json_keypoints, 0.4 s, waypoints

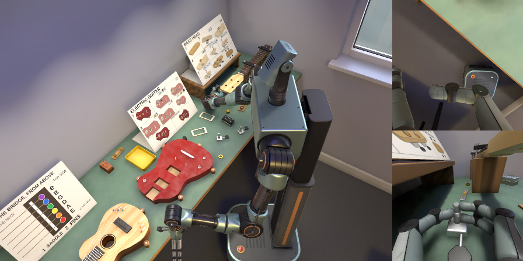R 234 -762 41, -44 -88 -16, -89 45 -1, 8, tips 0 -14 129, 12 11 130, -12 11 130. L 465 322 63, 0 0 -100, 0 -100 0, 55, tips 0 -28 107, 12 -100 131, -12 -100 131. Base. Camera 283 937 1497, 7 -67 -74, -100 -3 -6
{"right": {"points": [287.7, -655.8, 60.5, 246.9, -767.9, 41.5, 221.7, -755.1, 41.3], "thumb": [0.0, -14.4, 129.0], "index": [11.5, 10.7, 130.0], "middle": [-11.5, 11.0, 130.1]}, "left": {"points": [465.1, 321.8, 182.6, 464.9, 284.5, 62.6, 464.9, 359.3, 62.6], "thumb": [0.0, -28.1, 106.6], "index": [11.5, -99.9, 131.3], "middle": [-11.5, -99.9, 131.3]}, "base": [0.0, 0.0, 0.000]}

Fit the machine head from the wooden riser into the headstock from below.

{"right": {"points": [335.2, -565.1, 61.2, 290.7, -675.4, 42.4, 272.9, -666.3, 42.3], "thumb": [0.0, -8.8, 125.9], "index": [11.5, 6.0, 127.9], "middle": [-11.5, 6.6, 128.1]}, "left": {"points": [465.3, 322.3, 182.4, 465.0, 284.5, 62.5, 465.0, 359.8, 62.4], "thumb": [0.0, -28.1, 107.0], "index": [11.5, -100.2, 131.1], "middle": [-11.5, -100.2, 131.1]}}
